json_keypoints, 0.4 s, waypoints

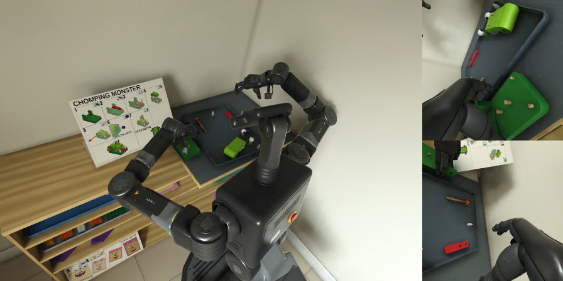R 447 -425 1043, 23 -41 -88, 87 50 0, 96, tips 15 -12 123, 23 106 124, 6 106 125, -10 40 75, -21 39 79. L 535 -104 841, 42 -9 -90, 19 98 -1, 96, tips 15 12 123, 24 -106 124, 6 -106 125, -10 -40 66, -21 -39 60. Base. Camera -86 457 1663, 46 -56 -69, -69 -71 12
{"right": {"points": [419.0, -375.9, 1149.2, 396.7, -453.6, 1043.2, 497.2, -395.8, 1043.1], "thumb": [15.1, -12.1, 123.0], "index": [23.1, 105.5, 124.3], "middle": [6.0, 106.4, 125.3], "ring": [-10.5, 39.6, 75.4], "little": [-20.9, 39.2, 78.9]}, "left": {"points": [484.9, -92.7, 949.9, 546.1, -46.7, 840.9, 523.9, -160.5, 842.0], "thumb": [15.0, 12.2, 123.0], "index": [23.6, -105.9, 124.3], "middle": [6.4, -106.2, 125.1], "ring": [-9.6, -39.9, 65.8], "little": [-21.3, -38.7, 60.0]}, "base": [0.0, 0.0, 0.000]}

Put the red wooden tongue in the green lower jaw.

{"right": {"points": [422.1, -379.3, 1144.8, 401.6, -456.3, 1038.3, 499.6, -395.9, 1037.9], "thumb": [15.2, -7.3, 124.0], "index": [24.2, 97.1, 125.3], "middle": [6.1, 100.9, 125.3], "ring": [-9.8, 39.7, 66.0], "little": [-21.1, 39.2, 60.0]}, "left": {"points": [484.9, -91.0, 956.2, 546.2, -45.0, 847.1, 523.9, -158.8, 848.3], "thumb": [15.1, 12.3, 122.7], "index": [23.7, -105.4, 124.8], "middle": [6.3, -106.2, 125.0], "ring": [-9.6, -40.3, 65.5], "little": [-21.1, -38.6, 60.0]}, "base": [0.0, 0.1, 0.000]}
